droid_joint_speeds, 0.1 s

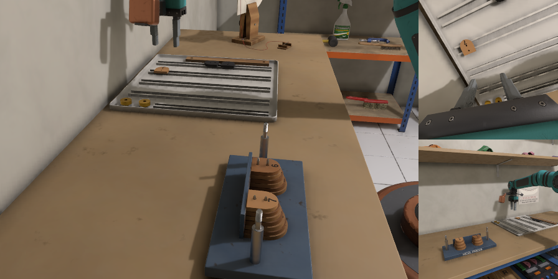R joints 5 25 70 1 85 -89, 905 -77 929, 0 1 -100, -99 12 1, 52. Camera 589 957 1213, 16 -86 -48, -98 -18 1

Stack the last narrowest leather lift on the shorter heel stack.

[0.17, 0.22, -0.09, 0.02, -0.12, -0.51, 0.53]
